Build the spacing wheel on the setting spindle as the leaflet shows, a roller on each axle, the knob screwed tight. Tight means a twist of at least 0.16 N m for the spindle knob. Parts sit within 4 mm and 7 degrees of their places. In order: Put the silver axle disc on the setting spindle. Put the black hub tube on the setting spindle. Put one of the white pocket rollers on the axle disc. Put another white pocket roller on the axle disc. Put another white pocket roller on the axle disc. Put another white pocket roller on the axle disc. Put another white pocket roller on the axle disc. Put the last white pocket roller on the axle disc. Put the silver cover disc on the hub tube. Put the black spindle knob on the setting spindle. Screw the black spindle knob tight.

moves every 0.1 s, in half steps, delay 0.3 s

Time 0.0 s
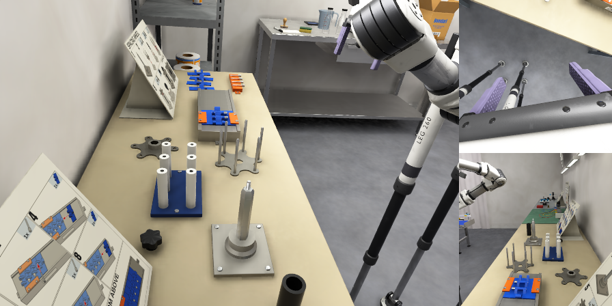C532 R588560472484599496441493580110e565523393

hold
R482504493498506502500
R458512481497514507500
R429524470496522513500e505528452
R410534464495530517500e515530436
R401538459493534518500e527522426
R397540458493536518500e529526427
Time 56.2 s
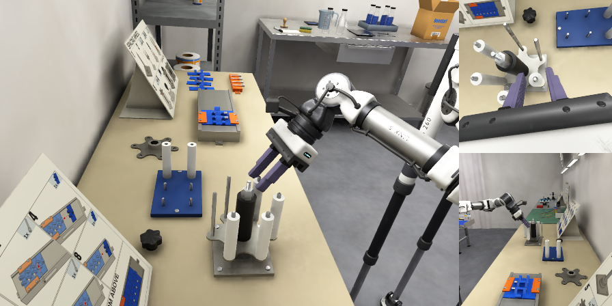C532 R519598388443580484473500596035e614571334

R433502579500496500500
R431510580500496500500
R433510579500496502500
R433512579500496502500
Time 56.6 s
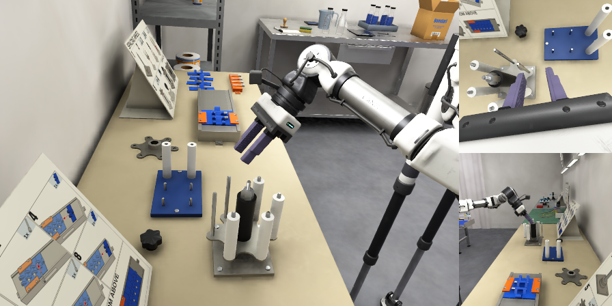C532 R507595403444581482470500595038e596565342

R433512579500496502500
R433512579500496502500
R435516577500496502500
R439522574500496502500
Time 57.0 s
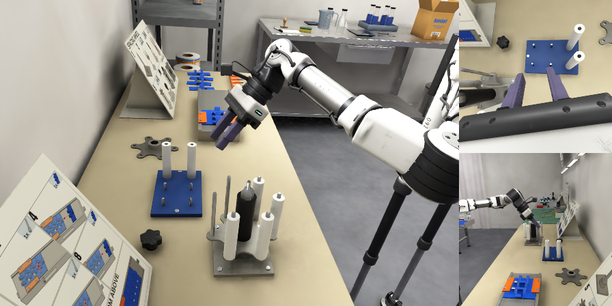C532 R495597417444581481467500595038e578564355

R452532558500496500500
R474540533
R490536512
R498520500
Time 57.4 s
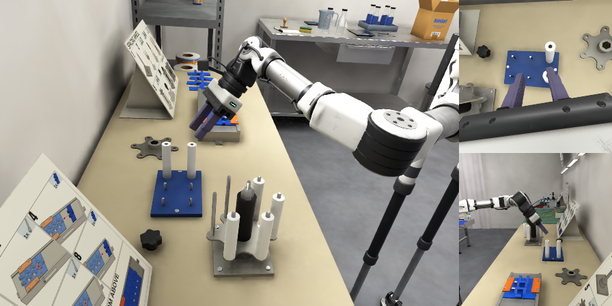C532 R482602432445581479464500593038e566564370

hold
hold
R500500500
R500504500
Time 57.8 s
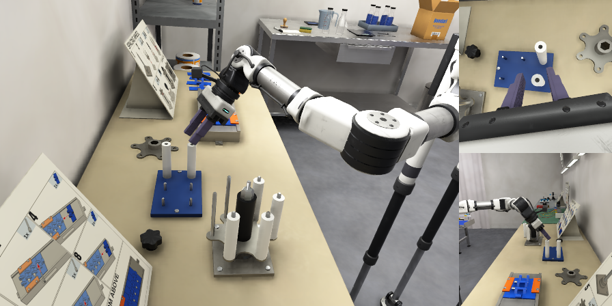C532 R482606433444580479464500593038e565566371

R500518500
R500536500
R500542500
R498538500
R500522500
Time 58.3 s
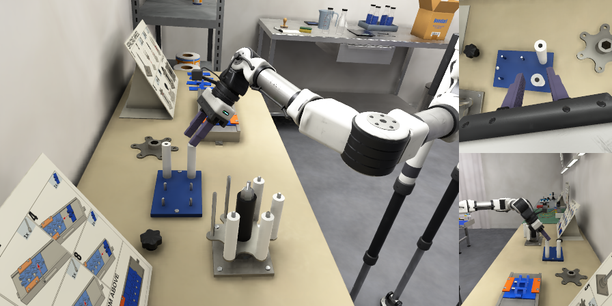C532 R482611433445580479464500593038e565568371

hold
hold
R500500500500500500462
hold
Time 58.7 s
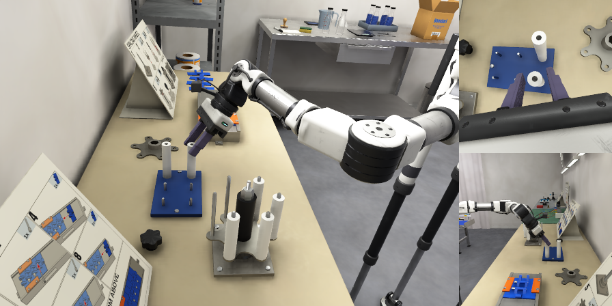C532 R482614433444580479464500593038e565571371

hold
hold
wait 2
R500496500
R500474500
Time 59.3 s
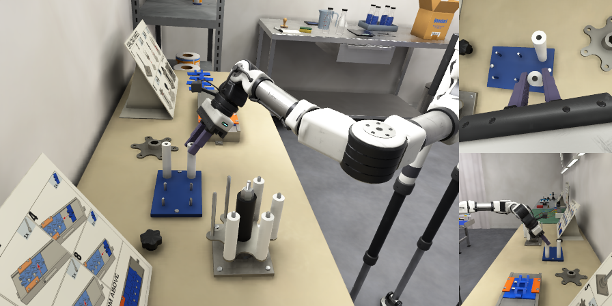C532 R482614433444580479464500593022e565571371

R500446498
R501418494500498500500
R505402485500496500500
R512404463500488500500
